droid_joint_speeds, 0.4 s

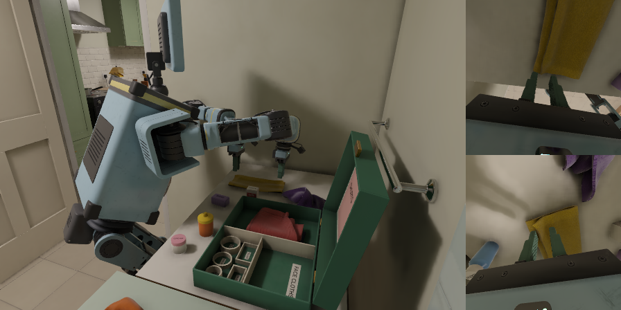R joints 126 28 -116 75 -74 78 99, 580 -214 858, -12 -6 -99, -82 -56 13, 24. L joints 113 10 -95 90 -87 80 25, 455 -33 858, -11 -8 -99, -81 -57 14, 24. Torso joints 396. Base. Camera -236 -1012 1389, 53 77 -36, 82 -57 0

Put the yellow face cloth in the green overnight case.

[0.10, 0.07, 0.05, 0.13, -0.04, 0.03, -0.25, 0.75, 0.22, 0.03, 0.05, 0.10, 0.12, 0.13, 0.07, 0.76, -0.002, 0.000, 0.000, 0.000]
